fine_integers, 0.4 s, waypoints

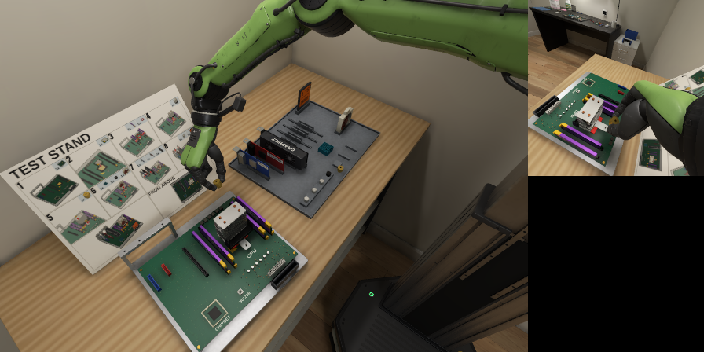R 257 -628 165, -8 33 -94, 100 -1 -9, 5, tips 15 32 124, 16 59 125, 6 45 63, -10 43 56. Base. Camera 523 -263 730, -48 -40 -78, -63 77 0
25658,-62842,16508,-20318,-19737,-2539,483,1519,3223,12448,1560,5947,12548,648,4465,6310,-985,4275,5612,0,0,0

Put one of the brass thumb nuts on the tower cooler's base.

28244,-61424,12263,-22474,-18843,-1297,0,1612,4549,12076,1757,4687,12122,636,4455,6328,-981,4197,5575,9,0,-2
